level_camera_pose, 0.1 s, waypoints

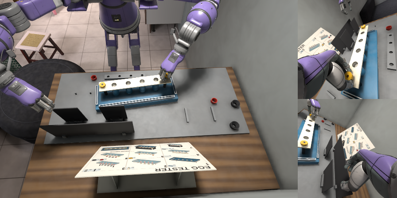R -394 563 293, 0 100 0, 88 0 -48, 38, tips 15 20 124, 24 73 126, 6 74 125, -10 40 66. L 93 647 503, 0 100 0, 66 0 75, 23, tips 15 -26 124, 24 -63 125, 7 -64 125, -10 -41 59. Base. Camera 797, 1 87 49, 100 -1 0
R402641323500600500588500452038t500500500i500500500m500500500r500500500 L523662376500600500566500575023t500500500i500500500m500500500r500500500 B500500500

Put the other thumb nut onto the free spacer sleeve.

R402641323500600500588500452039t499500501i500501500m500501500 L523664376500600500566500575007t500488497i499505499m499506498r500498497
